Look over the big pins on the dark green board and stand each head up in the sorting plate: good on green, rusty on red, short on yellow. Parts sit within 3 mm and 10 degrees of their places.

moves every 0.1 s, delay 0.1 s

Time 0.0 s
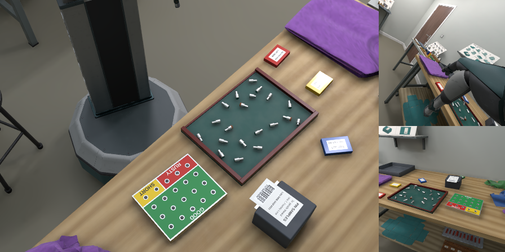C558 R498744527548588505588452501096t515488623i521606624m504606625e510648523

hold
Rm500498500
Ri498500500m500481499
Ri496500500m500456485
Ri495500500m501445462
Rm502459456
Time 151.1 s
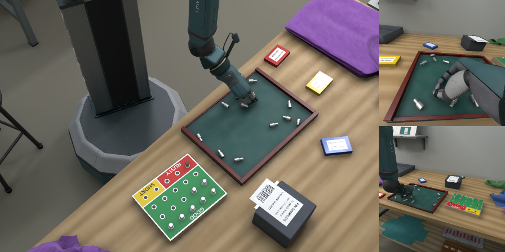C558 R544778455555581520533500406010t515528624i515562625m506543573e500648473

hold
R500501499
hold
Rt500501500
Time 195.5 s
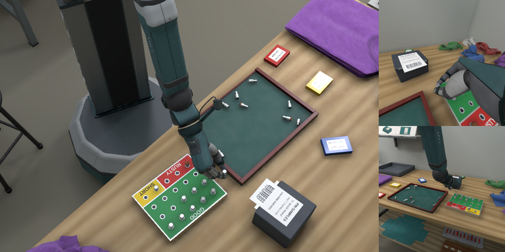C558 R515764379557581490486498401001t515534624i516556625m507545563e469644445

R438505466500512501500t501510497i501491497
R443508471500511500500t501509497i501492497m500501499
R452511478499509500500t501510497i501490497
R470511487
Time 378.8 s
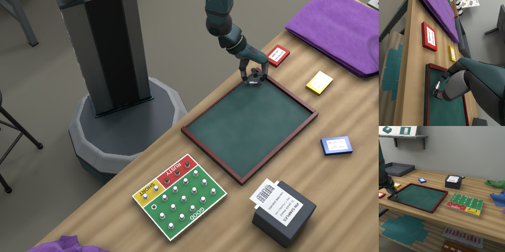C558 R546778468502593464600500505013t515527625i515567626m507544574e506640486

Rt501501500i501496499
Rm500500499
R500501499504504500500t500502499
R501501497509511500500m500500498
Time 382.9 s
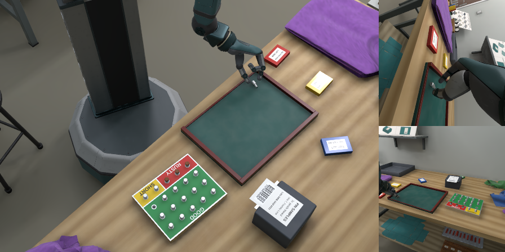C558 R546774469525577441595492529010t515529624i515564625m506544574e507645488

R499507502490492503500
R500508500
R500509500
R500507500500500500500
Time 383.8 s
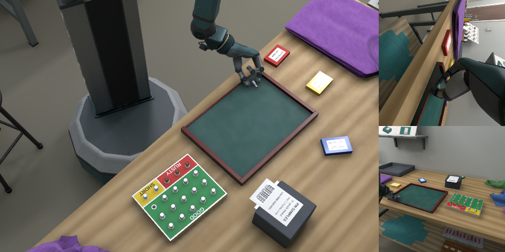C558 R546778469529569434592500539010t515529624i515564625m506544574e508651489

R498505502488495491500m500500499
R497505502490496492500t500502500
Ri500499500
hold
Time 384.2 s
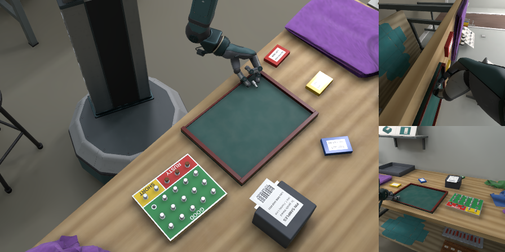C558 R545779469537559428590497544009t513530624i515564625m506544573e508658489

Rt502501500i500498500m500500499
Rt502503499i500497499
Rt502507498i501493498m500500498
Rt503511497i502490497m500500497
R500501500m500500497
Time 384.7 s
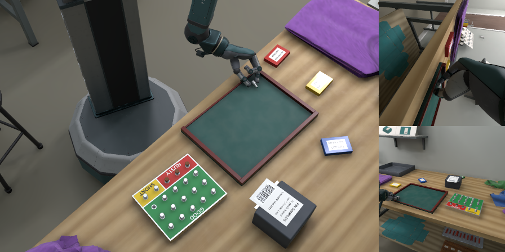C558 R546779469538558428590496544005t514533624i515561625m506544572e508658489

Ri501493498m500500497
Ri501493498m500500497
Rm500500497
Ri501493498m500500497
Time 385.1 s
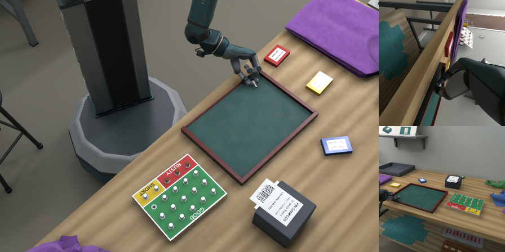C558 R546779469538558428590496544000t514536623i516559624m507544568e508658489

R499497500m500500497
R500493500
R501486499501501500500t501505499i501494498m500501497
R501482498505503499500t500502500i500498500m500501498
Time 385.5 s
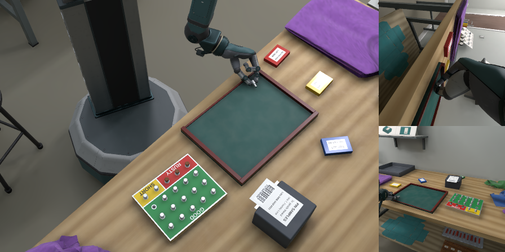C558 R546778469538558428590496544000t515536623i516558624m507544565e508657489

R503479496514508497500t500501500i500499500m500500501
R506478494523514495500
R509479492530519493500t500503499i501497499m500499503
R508482491532521492500
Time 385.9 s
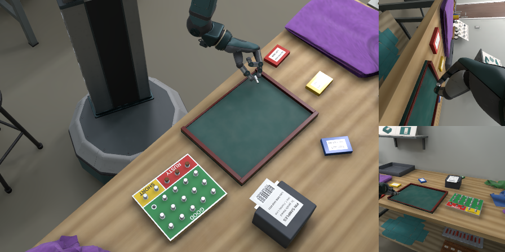C558 R547770468533569436593486533002t515535624i516559625m507544564e507647488

R507485490532523491500
R506487490532523491500
R506489489532524491500t500502500
R505490488531524491500
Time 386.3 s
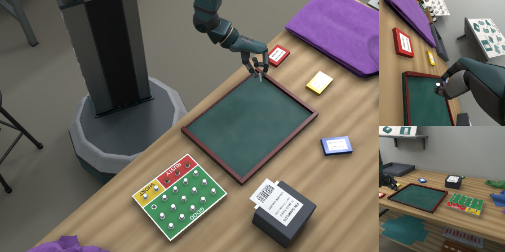C558 R550765466527589463594468492001t515535623i516559625m507544566e505637485

R503492488530525490500
R501494487530525490500t500504499i500497499
R497496478528527490500t500505499i500496499
R493497467526528490500t500503499i500497499
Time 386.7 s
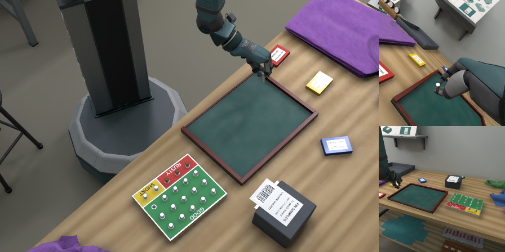C558 R551762462532595494579470447001t514535624i516559625m507544566e502633481

R486499453523529490500t500504499i500496499
R481500443519529491500t500502499i500497499
R475501437515527492500t501502499
R470501434512525493500t501503499i501496499
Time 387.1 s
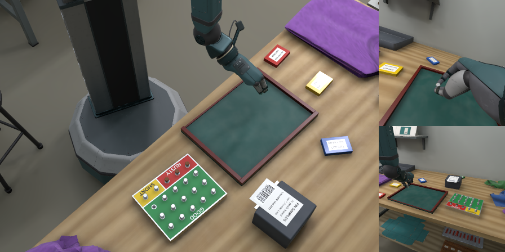C558 R547761446546588510547485413001t514536624i516559625m507544566e496633472

R465502434509523495500t501505499i501495499m500501499
R462502436506521496500t501506498i501494498m500501498
R459503438504519497500t501507498i501493498
R456503441502517498500t501508498i501492498m500500498
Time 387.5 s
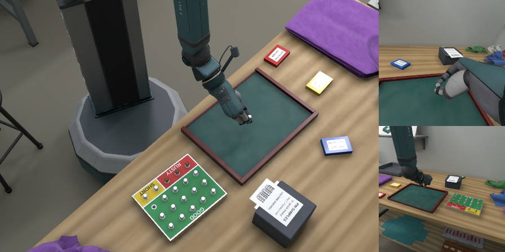C558 R536761420556583505515496401001t514536624i516558625m507544565e486635459

R453503443501515499500
R451502445500514500500t501509497i501492497
R448503448500514500500i501491497
R445503451499513500500
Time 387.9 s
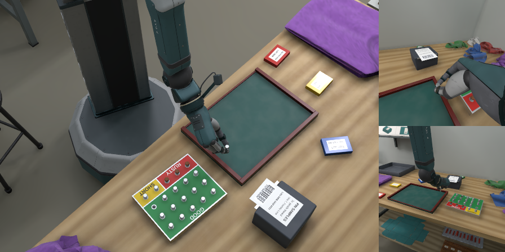C558 R518762397558581495493499400000t514536624i516558625m507544563e474637449

R443504453499513500500
R442504455499513500500
R440505459500513501500
R439506463500512501500
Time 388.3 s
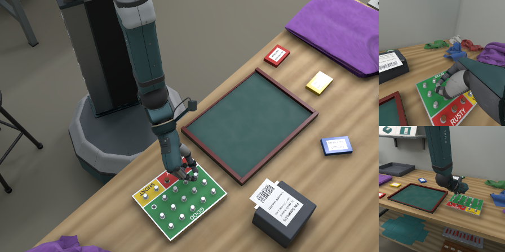C558 R496764378556581484475498403000t514536623i516558625m507544563e460641441

R443509468500511500500
R451513475500509500500
R470513486500506500500
R487510495
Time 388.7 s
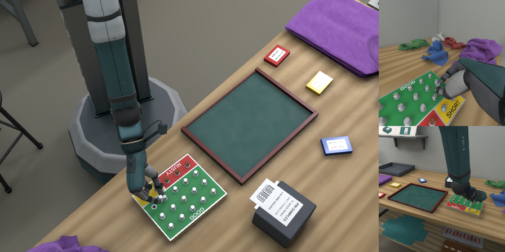C558 R474768364553581476460499408000t514536623i516558625m507544563e448646436

R496506499t501508498i501492497m500501499
Rt501505499i501495498
R499500500t501503499i501497499m500500501
Rm500499503
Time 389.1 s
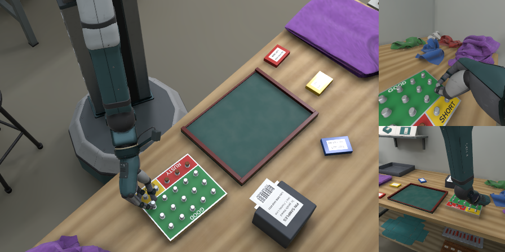C558 R471771363552581475458499409001t514536624i516558625m507545563e446649436

hold
Ri500496499m500499502
R500502500
R500505499
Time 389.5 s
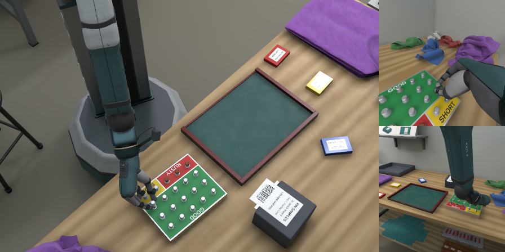C558 R471771363552581474458499409001t514536624i516559625m507544565e446648436

R500506499
hold
hold
hold
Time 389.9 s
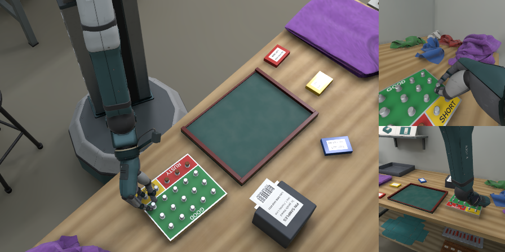C558 R471772363552581475458499409001t514536624i516559625m507544566e446650435

R500502500
R500504500
R500505500
R500504500
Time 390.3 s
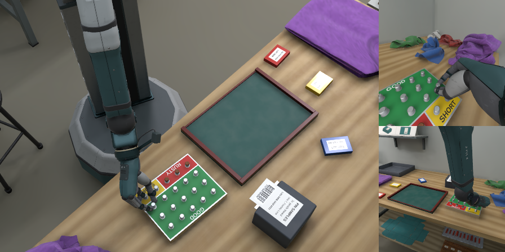C558 R471773363552581475458499409001t515536624i516559625m507544566e446651435

hold
hold
hold
R499501500t500502500i500498500
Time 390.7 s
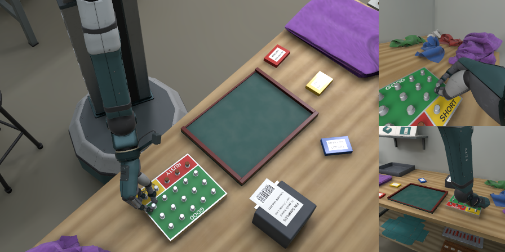C558 R471774363552581475458499409001t514535624i516559625m507544566e446652435

Rt500501500i500499500
Rt500498500i500502500
Rt500497500i500503500
hold
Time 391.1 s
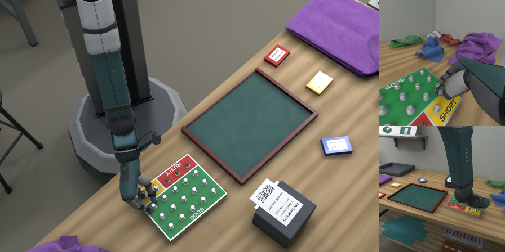C558 R471774363552581474458498409002t514535624i516559625m507544566e446652435

hold
hold
R500493500t500495500i500505500m500500501
R500483500500499501500t500493500m500500504
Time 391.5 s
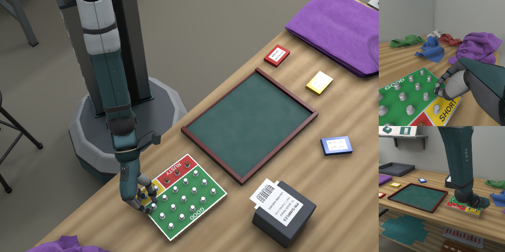C558 R471774363552581474458498409005t515533624i516562625m507544566e446652435

R501467497502497504500i499504500m500500505
R501455493504494508500i499502500m499500505
R501451489506490512500t501499501m499500504
R501456487507488514500
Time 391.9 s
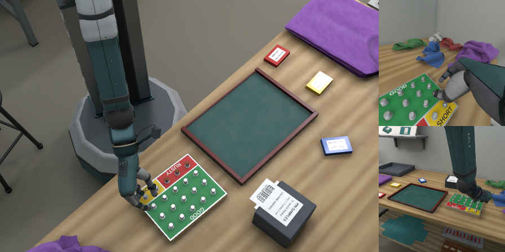C558 R471763362549585478462498408014t515526624i515567625m507543571e446641436

R502470490506491510500m500500502
R501485495503495505500
R501496499501498502500m500500501
hold
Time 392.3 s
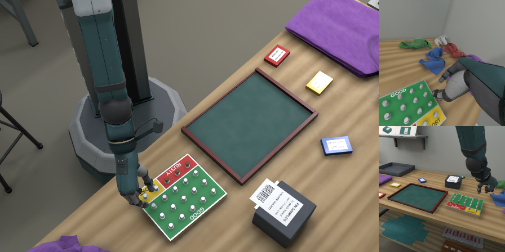C558 R471750358538592490473501404015t515526625i515567626m506543573e445629439

hold
hold
hold
hold
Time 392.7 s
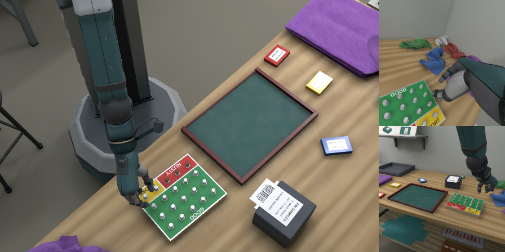C558 R471750358537592491474501403014t515526625i515567626m506543574e445629439

hold
hold
hold
hold
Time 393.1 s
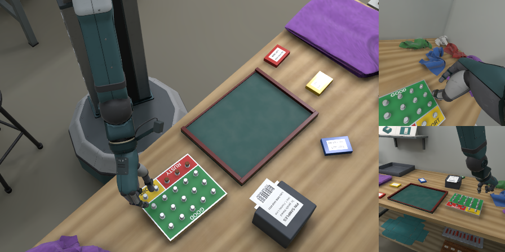C558 R471750358538592490474501403014t515526625i515567626m506543574e445629439

done
